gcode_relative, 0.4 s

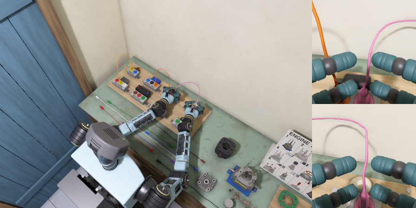R 719 -31 109, 94 25 -21, 26 -97 1, 13, tips 19 -15 109, 19 15 109, -19 15 109, -19 -15 109. L 719 142 109, 97 13 -21, 13 -99 0, 14, tips 19 15 109, 19 -15 109, -19 -15 109, -19 15 108. Base. Camera -43 -369 1408, 39 35 -85, 63 -77 -3

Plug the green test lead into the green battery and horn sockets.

T1 G91 G1 X-41.5 Y-1.9 Z30.4 A-10.3 B5.2 C4.9 S13.7
T2 G91 G1 X-41.6 Y13.9 Z31.1 A5.3 B6.4 C-6.5 S12.7
